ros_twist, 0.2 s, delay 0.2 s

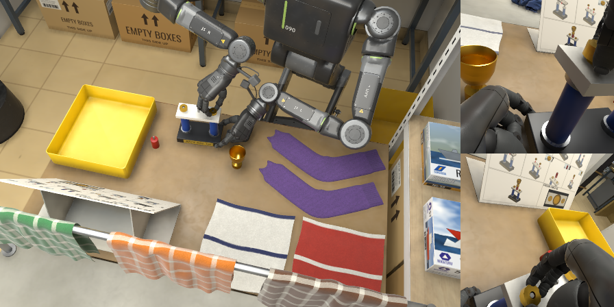R 411 -141 151, 3 -2 -100, 87 -49 3, 14, tips 12 31 123, 23 62 125, 5 59 124, -10 43 56, -22 42 51. L 405 -122 19, 30 -71 -64, -92 -39 0, 50, tips 14 -2 124, 14 -91 125, 6 -45 63, -10 -43 56, -22 -41 51. Base. Camera 1098 304 1173, -47 -26 -84, -50 87 1

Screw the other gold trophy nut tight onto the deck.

right_twist: {linear: {x: -0.001, y: 0.002, z: 0.000}, angular: {x: 0.00, y: 0.00, z: -0.23}}
right_gripper: {position: 0.000}
right_thumb: {thumb_x: 0.000, thumb_y: 0.000, thumb_z: 0.000}
right_index: {index_x: 0.000, index_y: 0.000, index_z: 0.000}
right_middle: {middle_x: 0.000, middle_y: 0.000, middle_z: 0.000}
right_ring: {ring_x: 0.000, ring_y: 0.000, ring_z: 0.000}
right_little: {little_x: 0.000, little_y: 0.000, little_z: 0.000}
left_twist: {linear: {x: 0.000, y: 0.000, z: 0.000}, angular: {x: 0.00, y: 0.00, z: 0.00}}
left_gripper: {position: 0.035}
left_thumb: {thumb_x: 0.000, thumb_y: 0.000, thumb_z: 0.000}
left_index: {index_x: 0.000, index_y: 0.000, index_z: 0.000}
left_middle: {middle_x: 0.000, middle_y: 0.000, middle_z: 0.000}
left_ring: {ring_x: 0.000, ring_y: 0.000, ring_z: 0.000}
left_little: {little_x: 0.000, little_y: 0.000, little_z: 0.000}
cmd_vel: {linear: {x: 0.000, y: 0.000}, angular: {z: 0.00}}
